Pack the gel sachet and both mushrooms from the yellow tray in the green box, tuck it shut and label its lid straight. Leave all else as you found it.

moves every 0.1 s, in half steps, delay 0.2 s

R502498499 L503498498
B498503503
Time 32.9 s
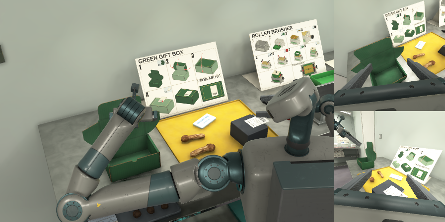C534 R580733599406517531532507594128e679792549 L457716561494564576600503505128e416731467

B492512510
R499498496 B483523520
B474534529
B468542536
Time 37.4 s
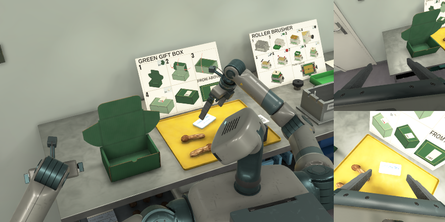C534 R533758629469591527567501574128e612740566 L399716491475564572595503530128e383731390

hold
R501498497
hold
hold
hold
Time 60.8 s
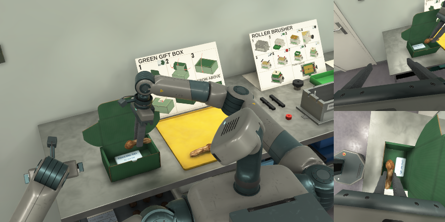C534 R454746560483599495463498593021e549700558 L399716491475564572595503530128e383731390

R499498498498500501500
R502498499
hold
hold
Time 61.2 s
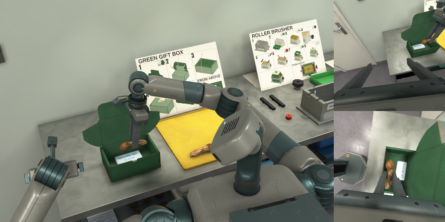C534 R453746559484598493462500593021e546700556 L399716491475564572595503530128e383730390

R502508499
R500520500
R496542501
R493560500
R490576500
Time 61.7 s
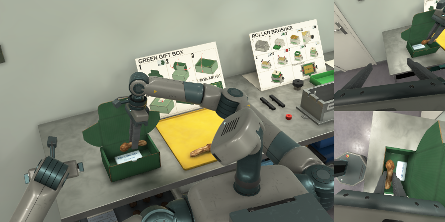C534 R452749559484598493462500593021e546702557 L399716491475564572595503530128e383731390

R490584500
R490582502
R491576501
R492564503
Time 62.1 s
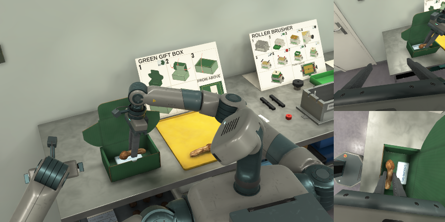C534 R450763559484598493462500593021e545710557 L399716491475564572595503530128e383731390

R496550501
R497534499
R500520500
R500510500
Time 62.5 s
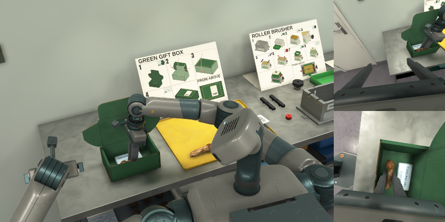C534 R449772560484598493462500593021e544716556 L399716491475564572595503530128e383731390

R502504499500500500509
R502500499
hold
hold
